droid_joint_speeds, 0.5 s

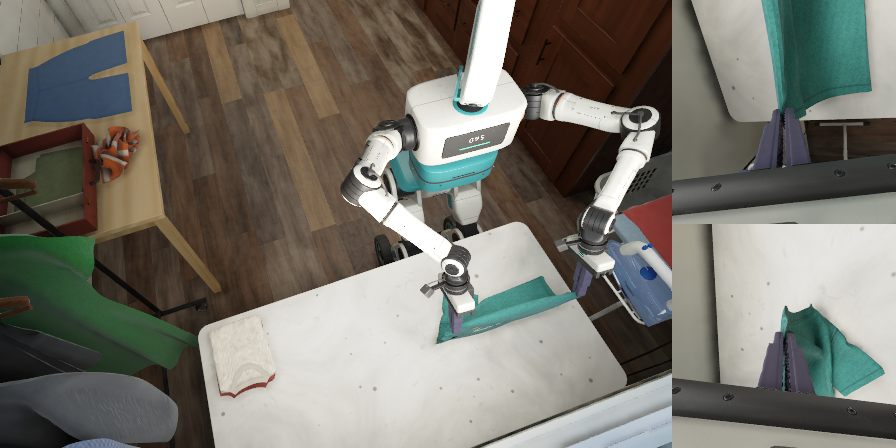R joints -59 147 49 88 -80 55 -41, 611 -224 907, 38 0 -92, -92 0 -38, 4. L joints 114 28 -118 87 -87 62 -32, 608 158 906, 38 0 -93, -93 -1 -38, 5. Torso joints 284. Base. Camera 899 -561 2115, -51 7 -86, 26 96 -7

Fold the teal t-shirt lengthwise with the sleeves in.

[-0.08, 0.00, 0.10, -0.08, -0.09, 0.02, 0.00, 1.00, -0.02, -0.01, -0.01, -0.04, -0.06, -0.06, 0.01, 0.95, 0.003, 0.000, 0.000, 0.000]
